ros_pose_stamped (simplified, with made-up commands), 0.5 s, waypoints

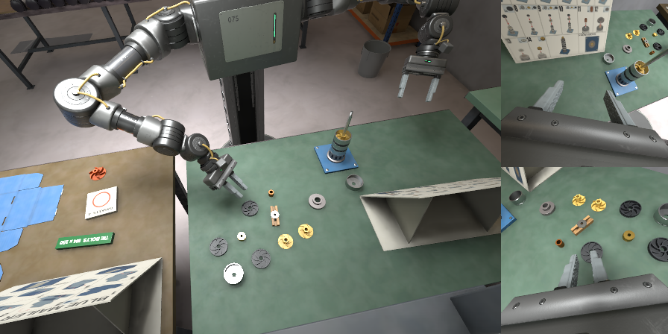R 543 -183 76, 50 51 -71, 72 -70 0, 23. L 459 463 216, 58 -41 -71, -57 -82 0, 76. Base. Camera 961 -241 790, -57 13 -81, 29 95 -5
right_pose: {position: {x: 0.5427, y: -0.1829, z: 0.0757}, orientation: {x: -0.851, y: -0.360, z: -0.354, w: 0.147}}
right_gripper: {position: 0.0231}
left_pose: {position: {x: 0.4593, y: 0.4635, z: 0.2159}, orientation: {x: 0.882, y: -0.277, z: 0.364, w: 0.116}}
left_gripper: {position: 0.0762}
base: {forward: 0.0000, left: 0.0000, turn_left: 0.000}

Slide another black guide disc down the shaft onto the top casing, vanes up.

right_pose: {position: {x: 0.5488, y: -0.1931, z: 0.0561}, orientation: {x: -0.865, y: -0.323, z: -0.360, w: 0.133}}
left_pose: {position: {x: 0.4600, y: 0.4641, z: 0.2158}, orientation: {x: 0.882, y: -0.277, z: 0.364, w: 0.116}}
